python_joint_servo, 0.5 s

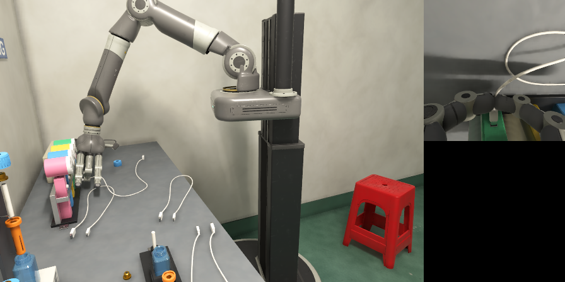R joints 8 54 10 101 15 19 -136, 650 62 31, 18 23 -96, -36 92 15, 0, tips 0 -12 158, 30 125 157, 0 8 160, -30 126 156. Torso joints 829. Base. Camera 234 1105 462, -6 -96 -28, -100 7 -4
arm.servo_j([0.142, 0.944, 0.176, 1.760, 0.257, 0.333, -2.374])
arm.gripper.move(0.000)
arm.move_thumb(0.000, -0.012, 0.158)
arm.move_index(0.030, 0.125, 0.157)
arm.move_middle(0.000, 0.008, 0.160)
arm.move_ring(-0.030, 0.126, 0.156)
torso.move(0.829)
base.move(0.000, 0.000, 0.000)

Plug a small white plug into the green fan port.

arm.servo_j([0.166, 0.935, 0.202, 1.773, 0.263, 0.313, -2.389])
arm.move_thumb(0.000, -0.004, 0.153)
arm.move_index(0.030, 0.126, 0.156)
arm.move_middle(0.000, -0.005, 0.153)
arm.move_ring(-0.030, 0.125, 0.156)
